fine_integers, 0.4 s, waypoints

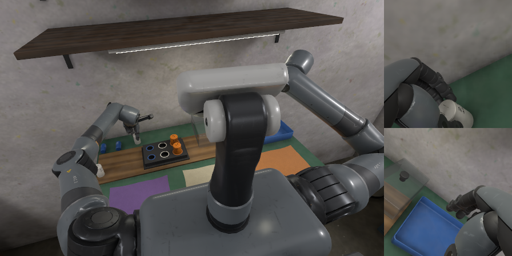R 499 -344 291, 0 0 -100, 100 0 0, 96, tips 17 -13 122, 29 106 124, 6 107 125, -18 107 121. L 768 194 51, 1 0 -100, -97 -26 -1, 25, tips 17 -24 123, 25 -65 125, 6 -65 125, -13 -41 60. Base. Camera -110 88 715, 78 -18 -61, -25 -97 -4
49941,-34442,29116,-22210,-22213,2,9600,1683,-1267,12194,2905,10594,12350,560,10698,12462,-1797,10677,12109,76766,19386,5082,-24865,19128,-117,2457,1698,-2405,12347,2517,-6533,12479,560,-6491,12483,-1328,-4050,5971,0,0,0

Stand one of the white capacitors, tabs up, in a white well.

49938,-34452,29114,-22204,-22221,-4,9600,1682,-1267,12195,2905,10594,12350,560,10697,12462,-1797,10676,12109,76788,19370,6735,-24865,19128,-120,1010,1805,-3674,12052,2423,-5851,12289,560,-5910,12267,-1326,-4150,5742,0,0,0
